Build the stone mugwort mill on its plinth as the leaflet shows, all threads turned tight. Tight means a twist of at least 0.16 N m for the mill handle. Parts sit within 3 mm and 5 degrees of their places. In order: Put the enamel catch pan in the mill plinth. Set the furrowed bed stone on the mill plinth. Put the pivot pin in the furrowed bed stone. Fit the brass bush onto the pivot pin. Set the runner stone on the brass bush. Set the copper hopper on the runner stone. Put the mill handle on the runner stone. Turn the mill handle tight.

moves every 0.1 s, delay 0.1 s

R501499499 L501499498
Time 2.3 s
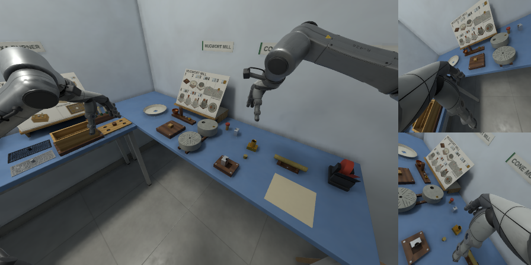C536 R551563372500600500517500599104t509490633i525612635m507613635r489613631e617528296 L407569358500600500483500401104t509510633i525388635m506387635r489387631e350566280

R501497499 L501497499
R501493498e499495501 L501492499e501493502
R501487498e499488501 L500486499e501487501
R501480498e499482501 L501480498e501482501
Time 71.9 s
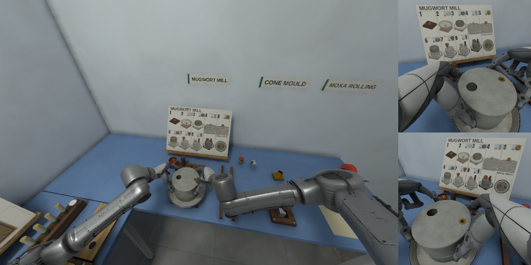C536 R493652350449585509512497599103t509490633i525615634m506603635r489546560e601593302 L466652353554584496488503401102t509509633i524385634m506396635r489454560e381632263

R512477498t500501500i501499500r500498508e513481501 L489477500i501501501m501492500r500501506
R511476498r500499506e511482501 L491476500i501502501r500501506
R508479498i500499500r500500504e509483501 L493479500r500501506
R505487499 L496488499i500501500r500501505
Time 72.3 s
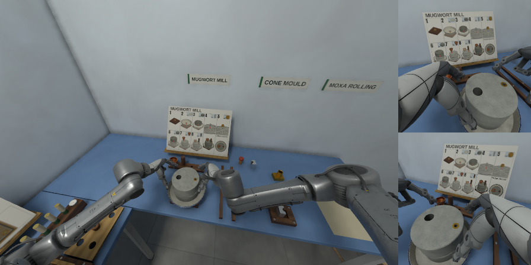C536 R498643349449585510513496599104t509490633i526613634m507612635r489543569e607584302 L461643354554584496488503401104t509511633i526387635m507387635r489455567e375626266

L499495499
Rr500500501 Lr500501502
hold
hold
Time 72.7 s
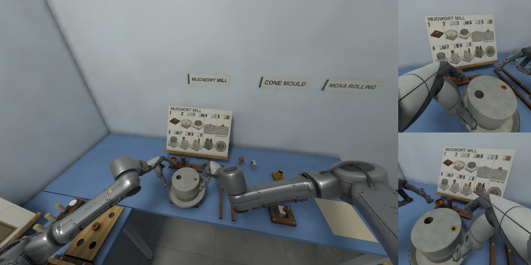C536 R499641349449585509513497599104t509490633i525612634m507612635r489543571e607584302 L460641354554584496488503401104t509511633i526387634m507387635r489457571e374625266

hold
R501499498
R502499498 L502499499
hold
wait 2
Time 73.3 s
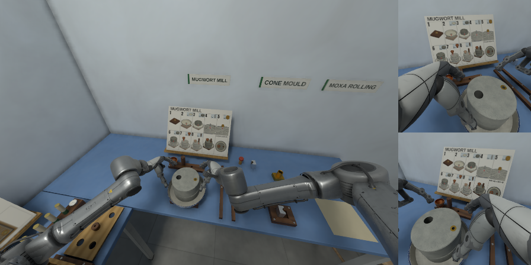C536 R499641349449585509513497599104t509490633i525612634m507612635r489543571e607584302 L461641354554584496488503401104t509511633i526387634m507387635r489457571e374625266

R503498498501498498500t501506501i500493501m500497500 L500498502501502501500t501495501i500506501m500503500
R507497498502496496500t501510501i500490501m500494500 L500498507502504503500t501491501i500510501m500507500
R511495498503494493500t502511501i501488501m500491500 L499498513503507505500t502489500i500511500m500510500
R514493498504491491500t502511500i501490500m500490500 L499498518504510507500t502490500i500510500m500510500
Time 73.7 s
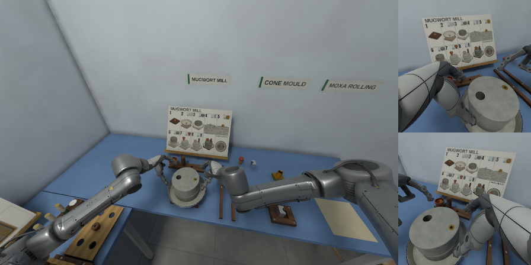C536 R502640349453588509507493600088t510500634i525602635m507606635r489543571e609580302 L460641357550587495482505402089t510501634i525398635m507394635r489457571e373623270

R517492497505489489500t502510500i500490500m500489500 L499497522506513508500t501495500i500504500m500510500
R518491496505488488500t502510500i500490500m500489500 L499496524506514508500t501496500i500505500m500505500
R519491496505488488500t502510500i500489500m500489500e507469501 L498496524506513509500t500499500i500501500m501500500
R519491496505488487500t502511500i500489500m500490500 L497496524507513509500t500491500i500505500m500503500r500500499
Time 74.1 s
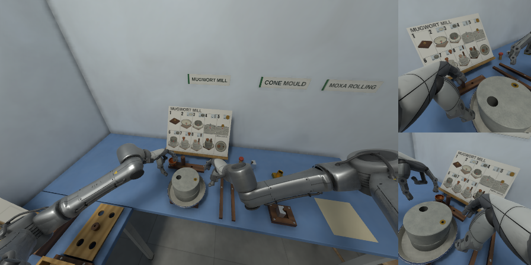C536 R510637348468594509488486598061t512513634i526588636m507592635r489543571e613569302 L459640368537593494462509408076t511495634i525404635m507402635r489457571e371613283

R518491496505488487500i500495500m500490500 L498497524507514509500t500499500i500501500m500502500r500499500
R518492496505488488500t500502500i500496500m500495500 L498496524506513509500t500495500i500503500m500503500
R517493495505489489500t500502500m500496500 L498496524506513509500t500502500i500499500m500501500
R516493496505490490500t500506499i500495499m500497499r500500499 L498496524506514509500
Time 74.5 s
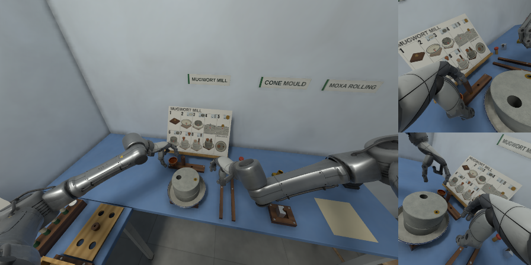C536 R518634346483598513468482593047t513519634i526581636m507583635r489543571e617558301 L457640379523597496442511419069t512491634i525407635m507405635r489456571e372605294

R512494497503493492500t500499500i500499500m500499500r499500500 L498496524507514509500r500501500
R508496497502495494500t500502500i500499500m500498500r499500500 L498497524507513509500
R505498498501496497500t500499500i500502500m500500501r500500501 L498498523506513509500
R504498499501498498500i500501500r501500500 L498500523506513509500
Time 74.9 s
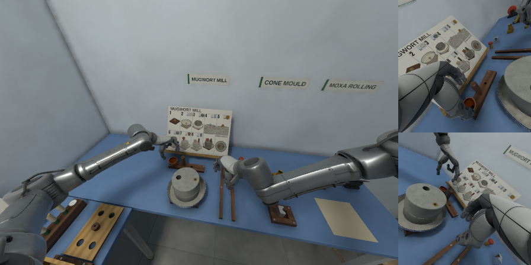C536 R522633346491598515458482589042t514522634i526580635m507580635r489543571e618553299 L455639390510599502426509434071t512493634i525406635m507405635r489457571e376598304

Rt500499500 L499511521506512508500
L499522518505511507500
L499529510504506504500
Rm500500499 L500531502502502501500
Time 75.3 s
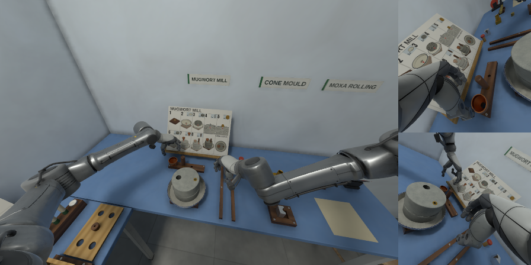C536 R523633346492598516458482589044t514521634i526581635m507581636r490543571e618553299 L454646398501600507416505446071t512493634i525406635m507405635r489457571e381597309

R500499498 L500525498
L500516498
L500510498
L501506499
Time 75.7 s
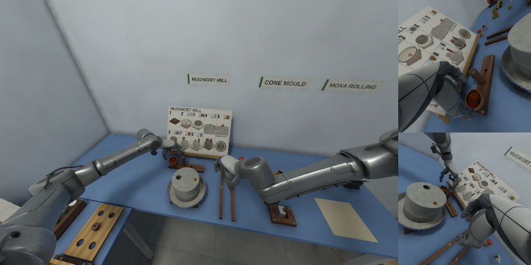C536 R523632346492598516458482589044t514521634i526581635m507581635r490543571e618553299 L454656398501600508416506447071t512493634i525406635m507405635r489457571e384602308

hold
hold
hold
L500507499
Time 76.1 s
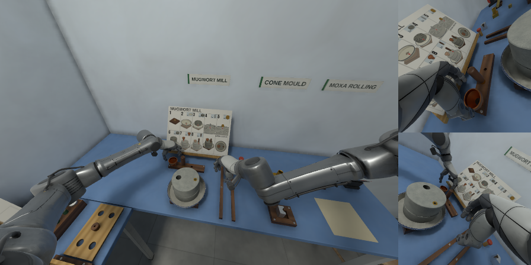C536 R523633346492598516458482589044t514521634i526581635m507581635r490543571e618553299 L454657398501600508416506447071t512493634i525406635m507405635r489457571e384602308

L499515499
L499519498
L498518499
L499511499
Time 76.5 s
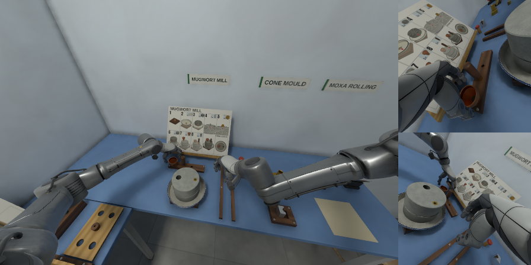C536 R523633346492598516458482589044t514521634i526581635m507581635r490543571e618553299 L454665398501600508416506447071t512493634i525406635m507405635r489457571e386605307

hold
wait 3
Lt500498500i500502500m500502500
Lt501495500i500505500m500505500
Li500505500m500505500
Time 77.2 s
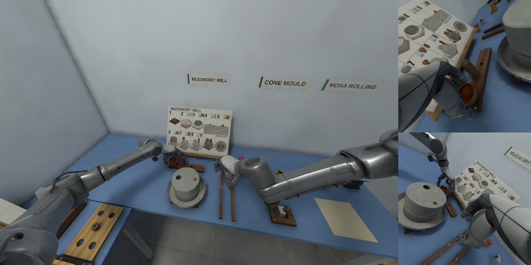C536 R523633346492598516458482589044t514521634i526581635m507581635r490543571e618553299 L454666398501600508416506447069t512492634i525407635m507406635r489457571e386606307

Lt501496500i500505500m500505500
Lt501496500i500505500m500505500
Lt501496500i500505500m500505500
Lt501496500i500505500m500505500
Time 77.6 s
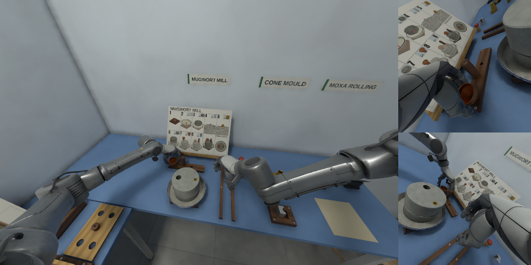C536 R523633346492598516458482589044t514521634i526581635m507581635r490543571e618553299 L454666398501600508416506447056t513486634i525414635m507413635r489457571e386606307

Lt501496500i500505500m500505500
Lt500497500i500501500m500501500
Lt501489499i500503500m500504499r500499498
Lt501482498i499507499m500507498r500500497
Lt501481497i499509499m500508498r500500497
L501497499t501480497i499511499m500511498r500500497
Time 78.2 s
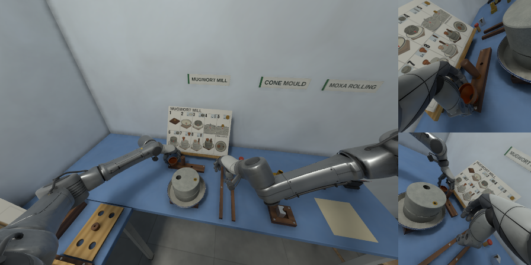C536 R523633346492598516458482589044t514521634i526581635m507581635r490543571e618553299 L454666398501600508416506447051t513483634i526416636m507416635r489457569e386606307

L501491499t501481497r500500497
L501482499t501481497r500500497
L500471498t501480497i499510498r500500497
L500462498t501480497m499510497r500499497
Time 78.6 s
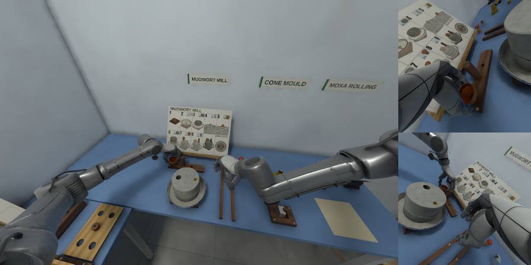C536 R523633346492598516458482589044t514521634i526581635m507581635r490543571e618553299 L454661398501600508416506447051t513483634i526417636m507417636r489456565e384603308

L500454499t501480496r500499497
L501448498t501480497
L503446494t501480497r500499498
L505450486t501480497m500509498
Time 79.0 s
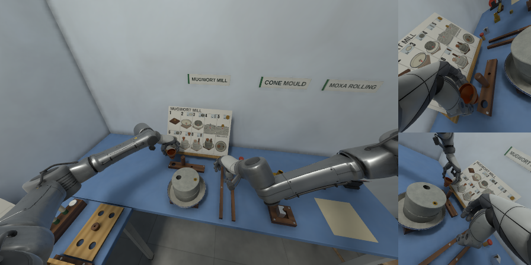C536 R523633346492598516458482589044t514521634i526581635m507581635r490543571e618553299 L454641397501600509416506447051t513484634i526417635m507417635r489455562e380594310

L510465471t501480497r500499499
L516482457t501480497r500499499
L519494450t501479497
L519498449t501479497
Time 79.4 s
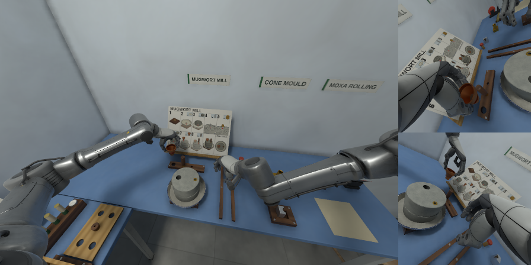C536 R523633346492598516458482589044t514521634i526581635m507581635r490543571e618553299 L458629386501600509416506447051t513484634i526417635m507417635r489454560e375591307

L519500448t501479497
L519500449t501480497
L518500454t501480497
L515501461t501479497
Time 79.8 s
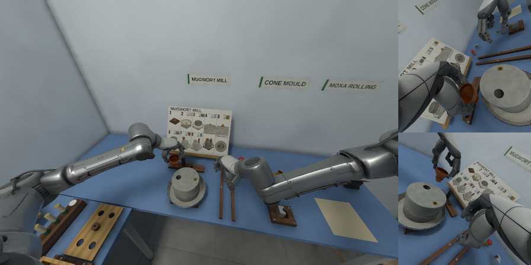C536 R523633346492598516458482589044t514521634i526581635m507581635r490543571e618553299 L466628363501600509416506446051t513484634i526417635m507417635r489454560e371596299

L511503472t501479497
L507504482t501479497
L503505491t501479497
L501505497t501480497
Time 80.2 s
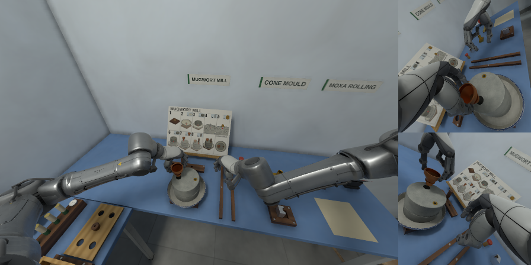C536 R523633346492598516458482589044t514521634i526581635m507581635r490543571e618553300 L470630352501600509416506447051t513484634i526417635m507417635r489454560e371600297

Lt501479497
Lt501479497
Lt501479497
Lt501479497
Lt501479496
L501501499500500501500t501479496
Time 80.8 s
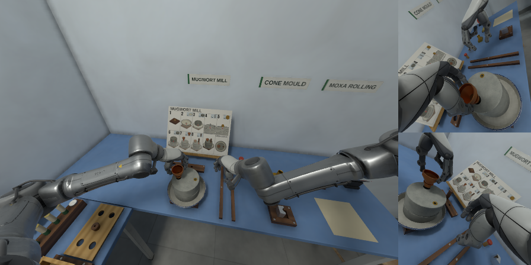C536 R523633346492598516458482589044t514521634i526581635m507581635r490543571e618553300 L470631352501600508416506447051t513484634i526417635m507417635r489454560e371600297

L501503499500500502500t501480497
L501504499501500502500t501480497
L501504498t501480497
L501504498t501480497
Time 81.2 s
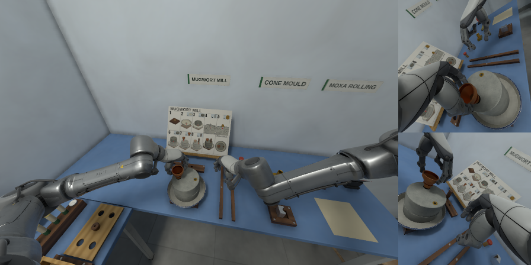C536 R523633346492598516458482589044t514521634i526581635m507581635r490543571e618553299 L470633352499600509416504447051t513484634i526417635m507417635r489454560e372601297

L501504499t501480497
L501504499t501480497
L500504499t501480497
L500504499t501480497
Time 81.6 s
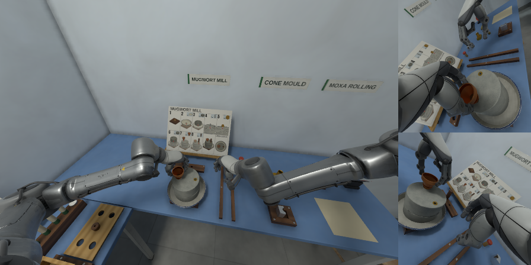C536 R523633346492598516458482589044t514521634i526581635m507581635r490543571e618553300 L471635352499600509416504447051t513484634i526417635m507417635r489454560e372602296

L500504499t501480497
L500504499t501480497
L500503498t501480497
L501501498t501480497
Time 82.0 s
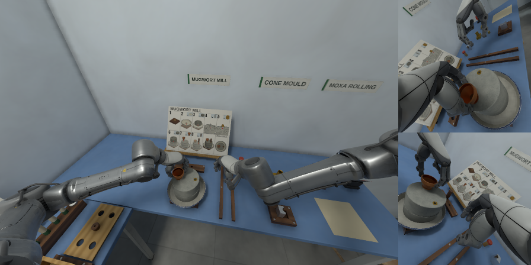C536 R523633346492598516458482589044t514521634i526581635m507581635r490543571e618553300 L471637352499600509416504447051t513484634i526417635m507417635r489454560e372604295

Lt501480497
Lt501480497
Lt501480497
Lt500485497i499507499m500507498
Lt500495500i500502500m500502500
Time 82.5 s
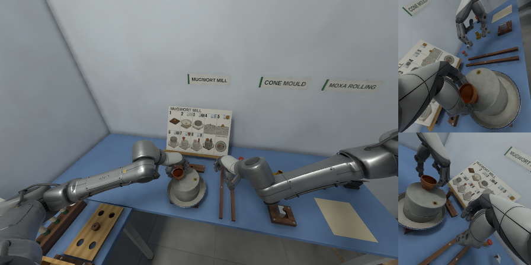C536 R523633346492598516458482589044t514521634i526581635m507581635r490543571e618553300 L471637352499600509416504447052t513485634i526417635m507417635r489454560e372604296

Lt500501500i500499500m500499500
L500499499
R500499500500499500500 L500498499i500499500m500499500
R497499506499498499500e495493505 L500492499t500501500i500499500m500499500
R494498515498497499500e489488509 L498484499t500502500i500497500m500497500
R489497526497496498500e479483515 L488480498500499499500t499506500i500494500m500493500r500501503
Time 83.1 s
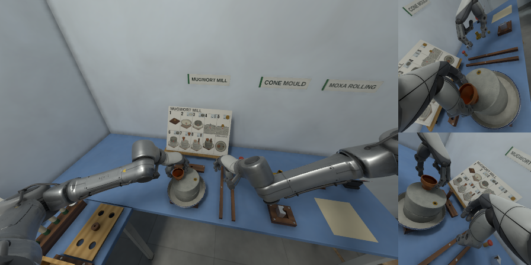C536 R522632347492599515457483588044t514521634i526581635m507581635r490543571e617551300 L471636352499600509416504447055t513486634i526415635m507415636r489454560e372603296

R484496536496494497500 L477479496501497497500t499507500i500491500m500491500r500502506
R481496543495492497500 L463487492502495494500t499507500i500491500m500491500r500503507
R478495546495491497500 L452494491502494492500m500495500r500501506
R473496545496491497500e446474524 L447498490502494492500r500500505
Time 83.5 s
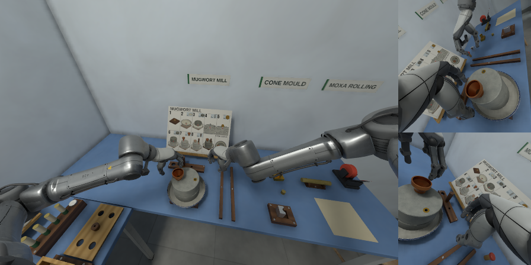C536 R516632362495600508448491585044t514521634i526581635m507581635r490543571e606543308 L461629351503599511418509443071t511493634i526406635m507405636r489456566e363596289

R469498542496491497500 L449499490503495492500
R465501537497491498500 L456499492503495493500r500500502
R460504532499492499500 L464499493502495494500
R457507527500492499500 L474499495501497496500
